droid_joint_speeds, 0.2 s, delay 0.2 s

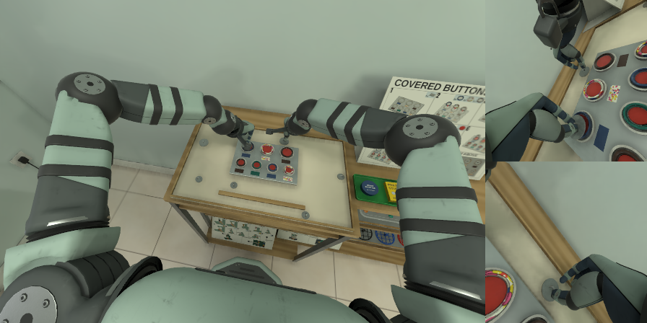R joints 101 9 55 72 44 13 -26, 637 -69 42, 0 -1 -100, 100 3 0, 7, tips 13 26 105, 13 53 105, 5 36 63, -8 34 56. L joints 107 25 54 95 32 13 -47, 570 75 58, 0 -1 -100, -90 43 0, 0, tips 12 -33 104, 14 -44 106, 6 -38 53, -8 -35 48. Torso joints 753. Base. Head 10 57. Camera 126 11 622, 53 9 -84, 17 -98 0

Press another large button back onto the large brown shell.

[0.00, 0.00, 0.00, -0.01, 0.00, 0.00, 0.00, 0.92, 0.000, 0.000, 0.000, 0.000, 0.000, 0.000, 0.000, 0.000, 0.000, 0.000, 0.000, 0.000, 0.00, 0.00, 0.00, -0.01, 0.00, 0.00, 0.00, 1.00, 0.000, 0.000, 0.000, 0.000, 0.000, 0.000, 0.000, 0.000, 0.000, 0.000, 0.000, 0.000, 0.000, 0.000, 0.000, 0.00, 0.00, 0.00]
